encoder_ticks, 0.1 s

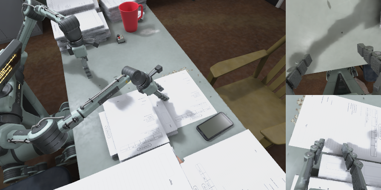R joints -54 147 56 68 105 -60 30, 783 -262 35, 58 0 -82, 0 -100 0, 50. L joints 134 13 -102 81 132 -97 66, 480 -23 100, 0 0 -100, 0 -100 0, 116. Torso joints 54. Camera 545 -694 712, 17 55 -81, 93 -36 -4
1434,3715,2685,2821,3238,1371,2391,50,3575,2199,891,2966,3554,944,2794,116,54

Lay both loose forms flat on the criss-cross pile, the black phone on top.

1429,3714,2683,2824,3235,1378,2394,50,3575,2199,891,2967,3554,945,2794,116,54
